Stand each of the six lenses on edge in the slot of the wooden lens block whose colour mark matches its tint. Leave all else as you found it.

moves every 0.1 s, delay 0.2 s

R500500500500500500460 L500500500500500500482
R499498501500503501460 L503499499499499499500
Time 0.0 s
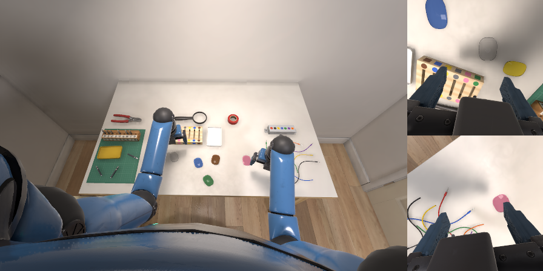C559 R570701332500600510406497534094e560652247 L469701361505600507401506485094e455650278

R498496504501509503460 L507499499499496498500
R496494507502516505500 L511499498498493498500
R494492509503522507460 L516498497496492497500
R493490510503526509460 L520498496495490495500
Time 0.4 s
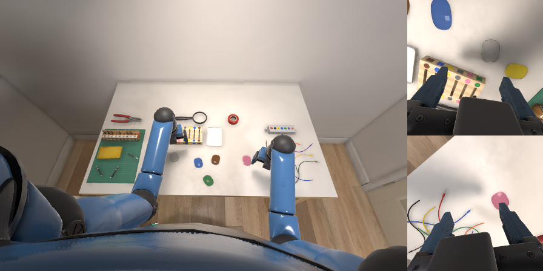C559 R569700333497599511412492546066e560652248 L471701360507600505403507479077e456649279

R493490511502528510471 L522498496495489495500
R493490511501529511500 L522498495495488495500
R493489511501529512500 L522498495496488495500
R492489512500528512500 L522498496496489494500
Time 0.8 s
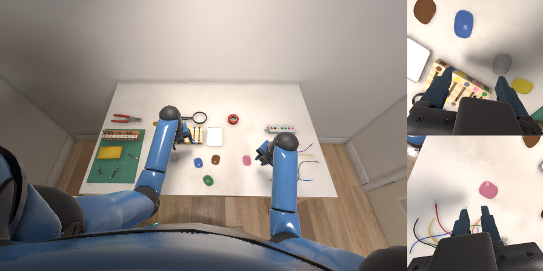C559 R566695338489598517440479578022e561652250 L481700359513599499408512463076e457649281

R492489512499528512500 L523498496495489494500
R493489512499528513500 L523499496495488495500
R493489512498528513500 L523499496495488495500
R493489511497528514500 L523498496495489495500
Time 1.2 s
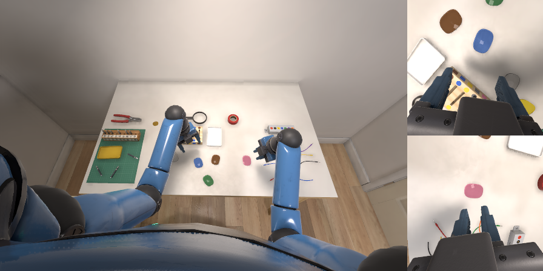C559 R563691343479595524483473595022e561652252 L491700357521598496417516446076e459648282

R492489511497527514500 L523498496495489495500
R492489511496527514500 L523499497496488495500
R492489512495527515500 L523499497496488494500
R493489512495526516500 L523499496495489494500
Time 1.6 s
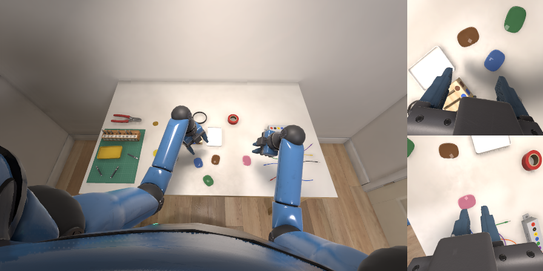C559 R560686348471591529529479593022e562651255 L501699355530595493430517431076e461648283

R493489511495525516500 L523499496495489495500
R493489511494525516500 L524499497495489495500
R493488511493525517500 L524499497495488495500
R493488511492525518500 L524499497496488495500
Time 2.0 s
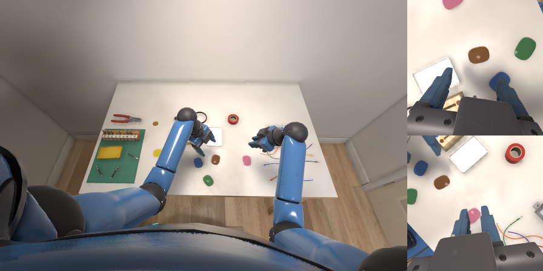C559 R556681354462585535565498576022e563651257 L511699354538592492444516419076e462647283

R493489511491524518500 L525500496496489494500
R493489512491523518500 L525500496495489494500
R492488512491523518500 L525500496495488495500
R492488511490523518500 L525500497495488495500
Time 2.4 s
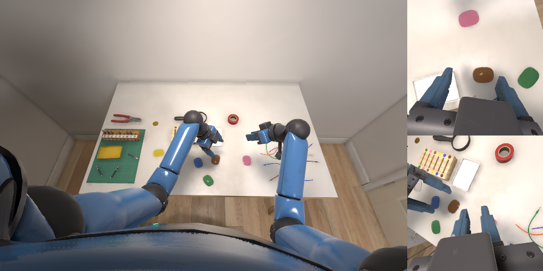C559 R553676359454579540585527546022e564650260 L522699352547588493461514409076e464647283

R493488511489522519500 L526501497495489495500
R493488511489521520500 L526501497496489495500
R493488511488521520500 L526502497496489495500
R493489511487520520500 L527503497496489495500
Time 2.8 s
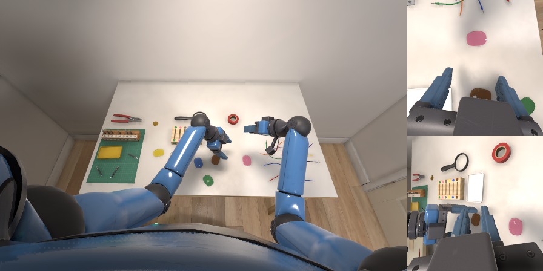C559 R550671364446571545582556510022e564649262 L534699351554584496478509403076e466647282

R493489511487519520500 L527503497496489495500
R493488511487519520500 L526504496496490495500
R493488511487518521500 L525505497497491495500
R493488511486518521500 L525508498497492496500
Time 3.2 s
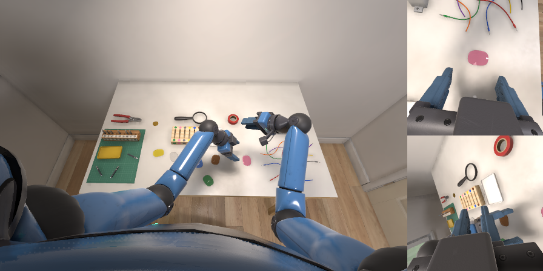C559 R547666369440563548559576474022e565648265 L546701350560580500495504400076e469647282

R493488510485517521500 L524510498497494497500
R493488510487515520500 L520511498499496498500
R495490509488512517500 L515512498
R496492507490509513500 L510511499500500500500
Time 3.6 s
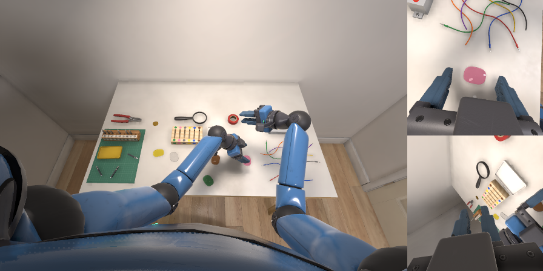C559 R544661373434554552524581446022e565648267 L556706349564577503505500400076e473645283

R497495504494507509500 L506509499
R498497502497504506500 L502505500
hold
hold
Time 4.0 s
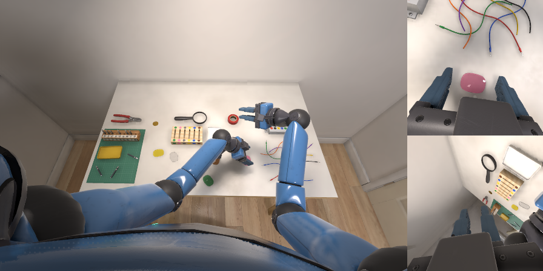C559 R543659376432549554505577436022e566647268 L559710348564577503505500400076e475644285

L500501499
L502505499
L503510499
L503514499
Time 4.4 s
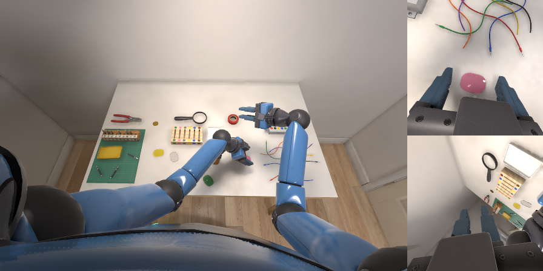C559 R543658376431549554505577436022e566647268 L559711348564577503505500400076e476644285

L502516499
L502514499
L501512499
L500509499
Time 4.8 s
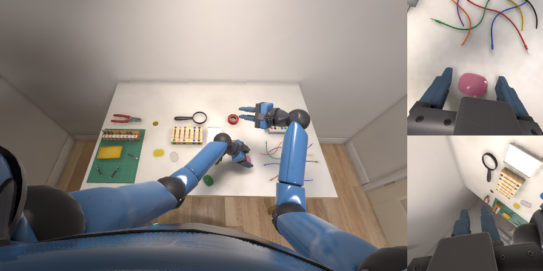C559 R543658376431549554505577436022e566647268 L561717348564577503505500400076e478642287

L500505500500500500477
hold
hold
hold
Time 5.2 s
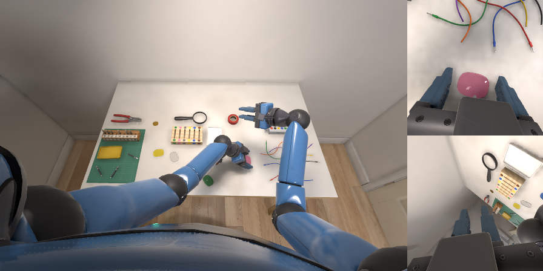C559 R543658376432549554505577436022e566647268 L561720348564577503505500400076e479642289

hold
hold
R499501499 L500500499
R497504497502497499500 L498494500
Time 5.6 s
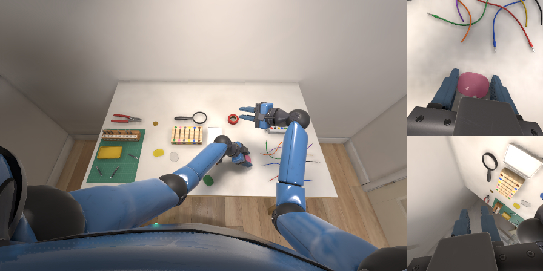C559 R543658376431549554505577436022e566647268 L561720348564577503505500400055e479642289

R494509493504493498500 L495485501
R490514489507489497500 L485475503500499498500
R487518485509486497500 L474470504499498495500
R484522483510485496500 L463470506498498490500
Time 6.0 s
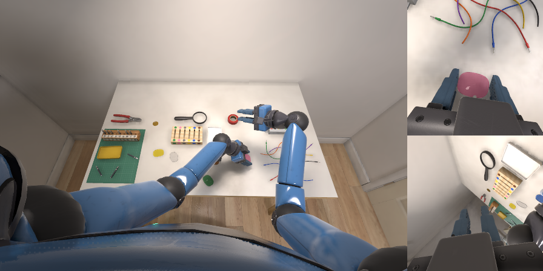C559 R540662373428548550513580442022e565648267 L557714348565576503505500400055e474644285

R483523483511484496500 L457472508498497485500
R482524483511483496500 L454476509498496482500
R482525483510483496500 L453479510497496481500
R481527484510484496500 L452481510497495480500
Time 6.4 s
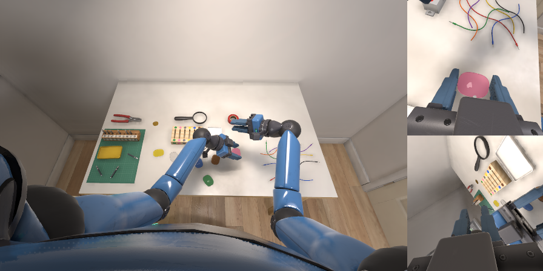C559 R533673366420545539530587461022e564648265 L540701352578562505509496401055e463649277

R480527484511484496500 L452483510497495480500
R479525487509486496500 L456486509497496481500
R479521490507489497500 L463488508498496483500
R483515495505493498500 L473491506499497488500
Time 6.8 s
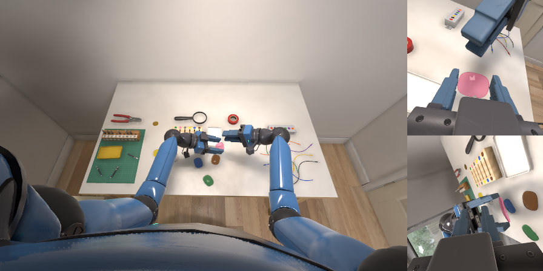C559 R524684359415545526542589483022e563648265 L519694356592538508514487402055e455650275

R488509499502496499500 L482495504499498492500
R495504500 L491498502
R499501500 L497499501
hold
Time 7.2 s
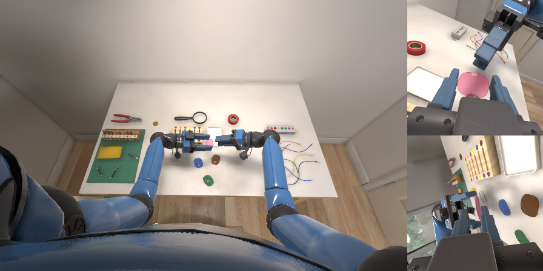C559 R519689358414546522544589490022e562648267 L511692358596526511515484402055e453650276

hold
L500500500500500499500
hold
L500499500500500500500
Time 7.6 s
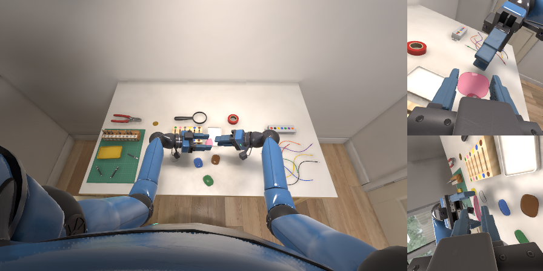C559 R518689358414546522544589490022e561648267 L511692358596525511515484402055e452650276

R500499500
Re500506498 Le500506497
Re500511497 Le500511496
Re500513497 Le500513496
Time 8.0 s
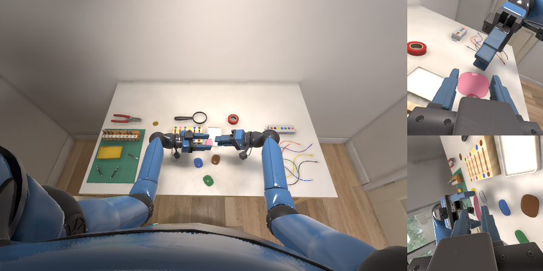C559 R518688358414546522545589490022e561648267 L511691358596525511515484402055e452650276

Re500513498 Le500513496
R500499500e500515498 Le500516496
Re500517498 Le500518495
Re500519498 Le500519496
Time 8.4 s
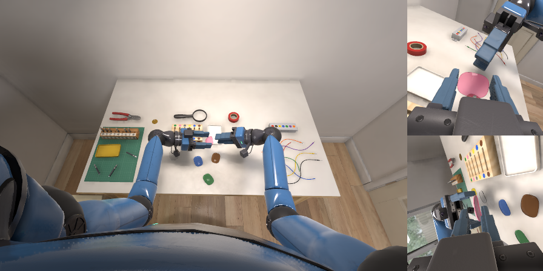C559 R519682358414546522545589490022e561648266 L511685358596525511515484402055e452651274

Re500520499 Le500520496
Re500521500 Le500521497
Re500521500 Le500521497
Re500520501 L500499500e500521498
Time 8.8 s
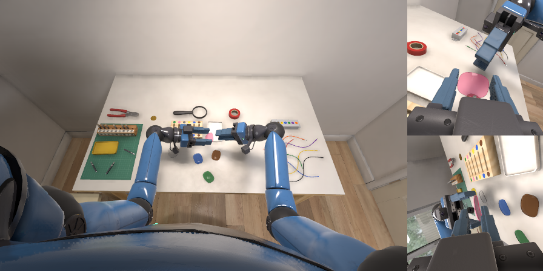C559 R519674358414546522545589490022e561648265 L511676358596525511515484402055e452651272

Re500520501 Le500521499
Re500520502 Le500521499
Re500520503 Le500521500
Re500520503 Le500521500
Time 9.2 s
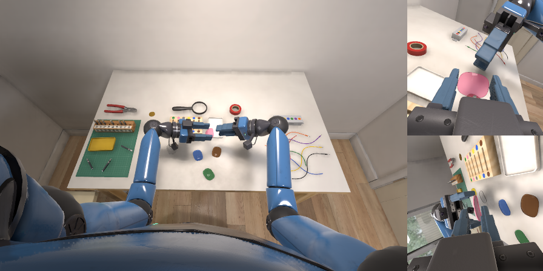C559 R519664358414546522545589490022e561648266 L511667358596525511515484402055e452651272

Re500518503 Le500519501
R500500500e500515503 Le500516501
Re500513503 Le500514501
Re500511502 Le500512501
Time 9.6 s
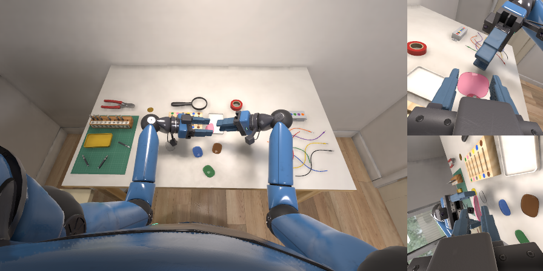C559 R519656358414546522545589490022e562648268 L511659358596525511515484402055e452651272

Re500509502 L500501500e500509501
Le500506501
hold
hold
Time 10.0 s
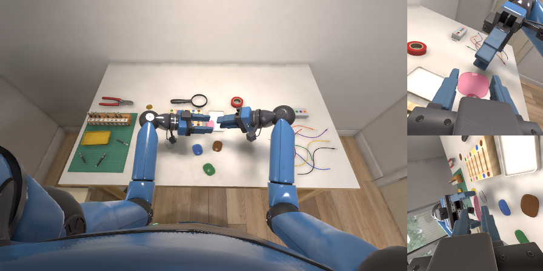C559 R519652358414546522545589490022e562647269 L511654358596525511515484402055e452651272

hold
R499501500
R494504501501500500500
R490506503
R488506503500501500500
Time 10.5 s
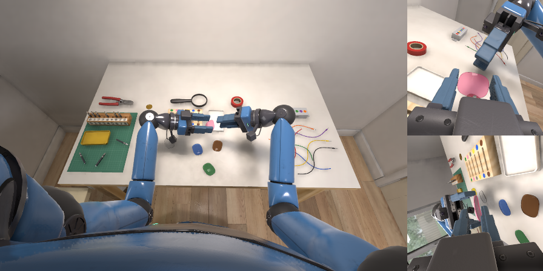C559 R517652358414546522544589490022e561647269 L511654358596525511515484402055e452651272

R489505503500501500492
R492505502
R496503502501500501478
R498501501
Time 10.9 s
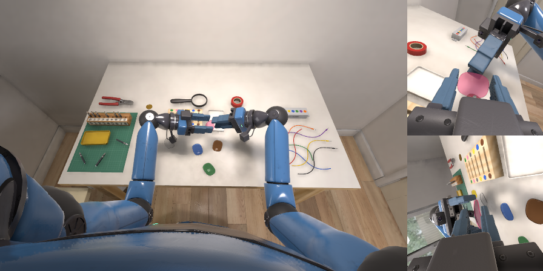C559 R513655359414545523544589490022e560647269 L511654358596525511515484402055e453651272

hold
hold
L500499499500500500510
hold
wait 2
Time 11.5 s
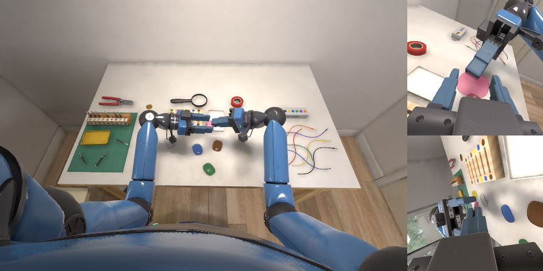C559 R512655360413544523544590491002e560647268 L511654358596525511515484402055e452651272

R500499501
R501493505500500498500 L494499499
R501488510500501496500 L487498497
R491489515502501489500 L480499492500500501500
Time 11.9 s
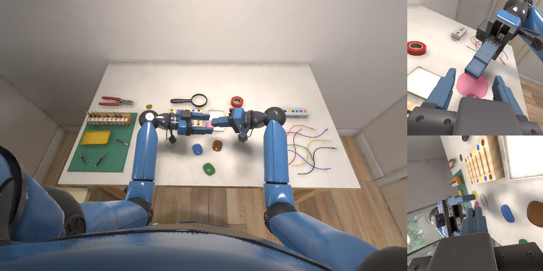C559 R512655360414545523544589491002e560647270 L510654358596525511515484402065e452651272

R479495518503500481500 L476501488500500502512
R472499519503501476500 L474505483501499504500
R470502518504502475500 L474508480501499507500
R471503517504501475500 L477511477501499509500
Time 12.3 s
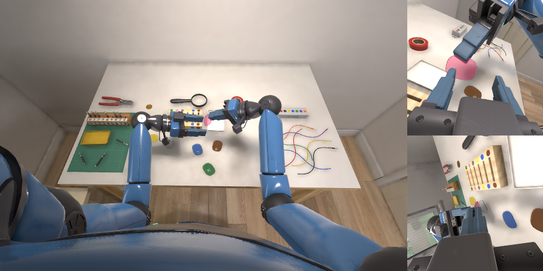C559 R507651367425561525561579493002e554642279 L501654354596527511516484402066e451652267

R471504516504501476500 L479513476502499510500
R469506517504502475500 L481515476502499511500
R467508517504502475500 L482516476501499512500
R464510518504501477500 L483517475501499513500
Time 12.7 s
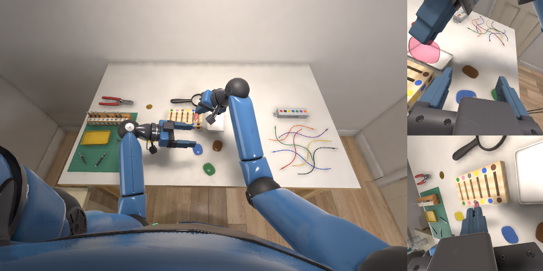C559 R494653375453583530586551495002e541635288 L491660344591540514520490403077e451653257

R462514518504501480500 L484517475502499512500
R466517515503500486500 L486515477502499510500
R473519511501500494500 L490512481501499508500
R484518507 L494509486500499505500
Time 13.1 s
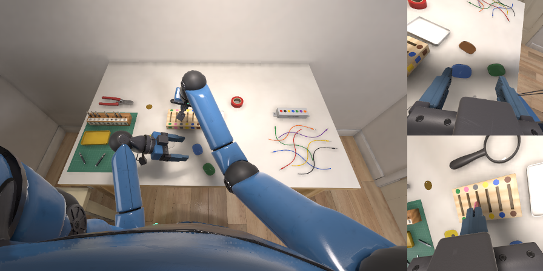C559 R478659383482592535598521496002e525623295 L484667333582555517523496403077e454653246

R493516503500500500500 L496506491500500503500
R498510501 L498503495
hold
hold
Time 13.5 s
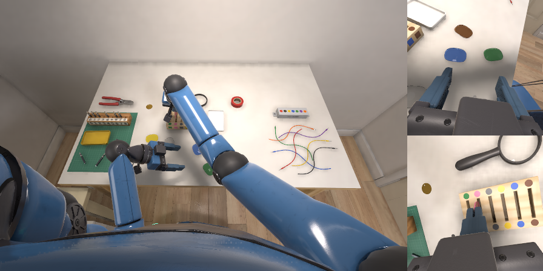C559 R471666385486592536598517496002e521620297 L481670327577561518524498403077e455652241

hold
R501501500 L501500500
R501504500
R501505500500501500500
R500505500
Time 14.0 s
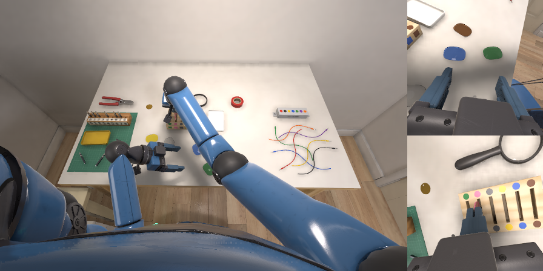C559 R471666385485592536598517496002e522620297 L481671327577561518524498403077e455652241

R500506500
R500506500
R500505500
R500505500
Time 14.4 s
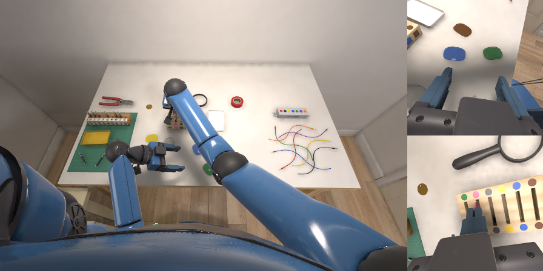C559 R471669386486592536598517495002e522620296 L481671327577561518524498403077e455652241

R500505499
R500505499
R500505500
R500505500
